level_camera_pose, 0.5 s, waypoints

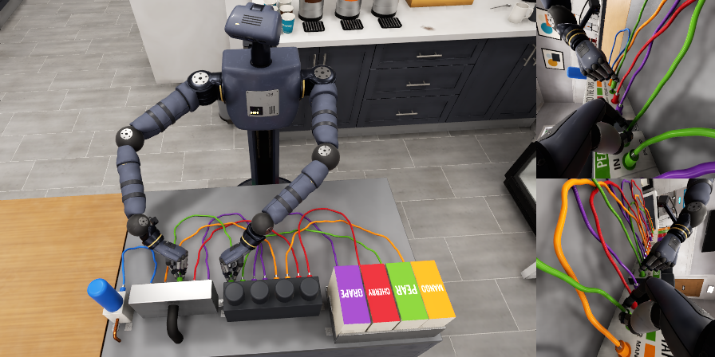R -325 1134 473, 4 79 -62, 100 0 6, 0, tips 13 41 123, 16 58 127, 7 45 62, -11 44 56, -22 42 51. L -141 1130 460, 0 79 -62, 100 4 6, 0, tips 16 -44 123, 16 -61 127, 7 -45 63, -10 -43 55, -22 -42 51. Base. Camera 2052, -1 79 62, 100 2 0
R419783368504579438600500506000t500500500i500500500m500500500r500500500l500500500 L465783365500579438600504506000t500500500i500500500m500500500r500500500l500500500 B500500500

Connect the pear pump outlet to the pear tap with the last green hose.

R418784366504579438600500507000t505519493i505474489r501499499l500499500 L465782365501579438600503506000t506462476i511548471r500500501l501502502 B500500501
